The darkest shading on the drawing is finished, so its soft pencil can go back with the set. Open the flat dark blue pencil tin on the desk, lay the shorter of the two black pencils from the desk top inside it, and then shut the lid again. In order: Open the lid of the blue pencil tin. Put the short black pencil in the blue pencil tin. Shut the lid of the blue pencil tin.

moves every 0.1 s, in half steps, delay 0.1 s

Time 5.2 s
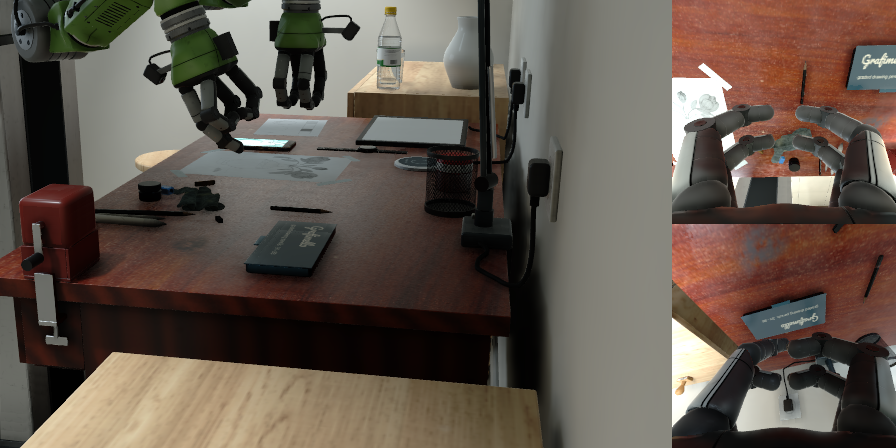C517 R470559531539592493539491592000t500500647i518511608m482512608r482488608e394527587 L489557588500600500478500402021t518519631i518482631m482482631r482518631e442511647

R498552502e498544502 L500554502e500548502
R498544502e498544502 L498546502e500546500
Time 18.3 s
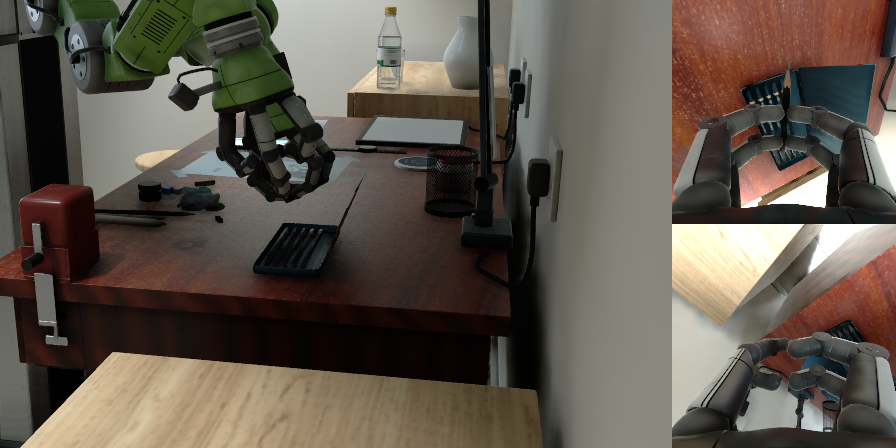C517 R487557480530595495440524576000t500500647i518511608m482512608r482488608e428529541 L491579538533593486588464469002t518510630i518492630m482491630r482509630e441524618

L502510474484470497500
L501506484488480499500
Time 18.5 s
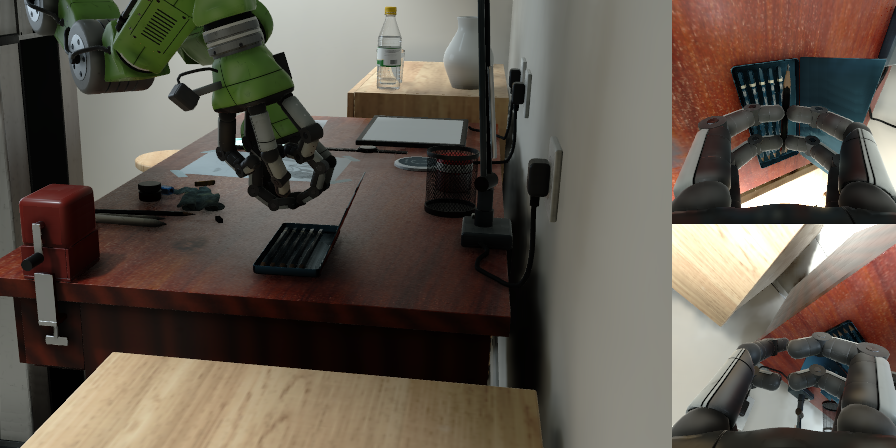C517 R487557480530595495440524576000t500500647i518511608m482512608r482488608e428529541 L492580534537592485591461483002t518510630i518492630m482491630r482509630e440522616

L500502494
L500498500496498498500
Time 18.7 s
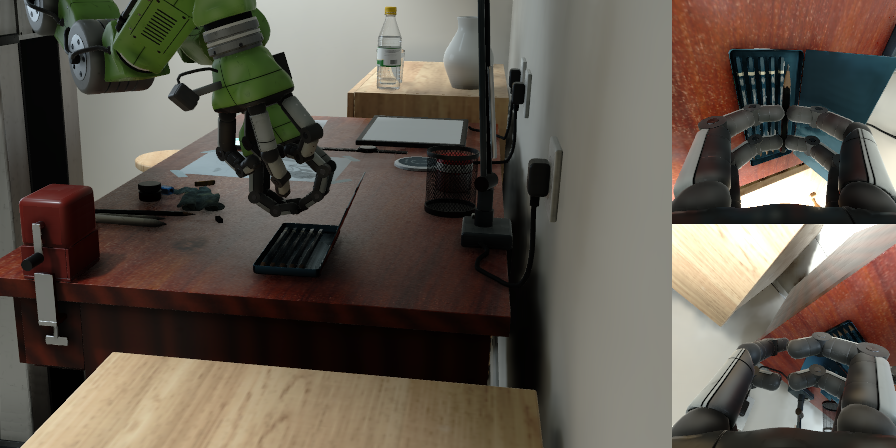C517 R487557480530595495440524576000t500500647i518511608m482512608r482488608e428529541 L492581533538591484591460490002t518510630i518492630m482491630r482509630e440521615

hold
hold
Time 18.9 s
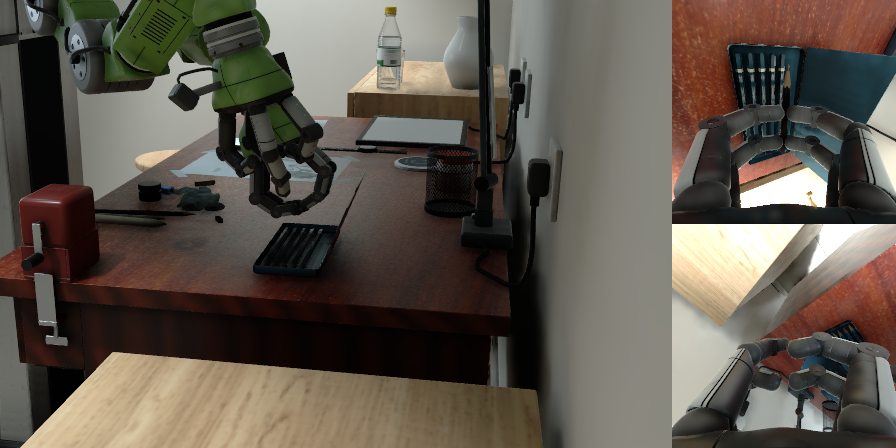C517 R487557480530595495440524576000t500500647i518511608m482512608r482488608e428529541 L492580532538591483591460491002t518510630i518492630m482491630r482509630e440522616

L510516501
L522532499500498500500
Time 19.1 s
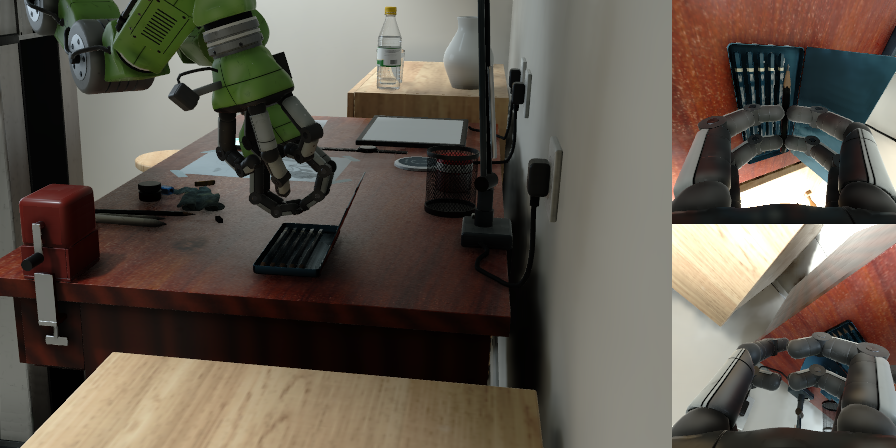C517 R487557480530595495440524576000t500500647i518511608m482512608r482488608e428529541 L492581532538591483591460491002t518510630i518492630m482491630r482509630e441521615

L522534501
L514524501
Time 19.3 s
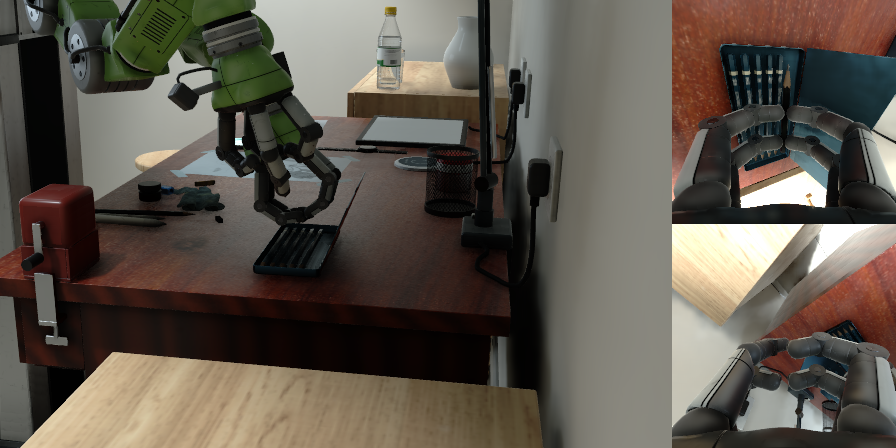C517 R487557480530595495440524576000t500500647i518511608m482512608r482488608e428529541 L495585532539591484591460491002t518510630i518492630m482491630r482509630e443518613

L508518504
L504512502
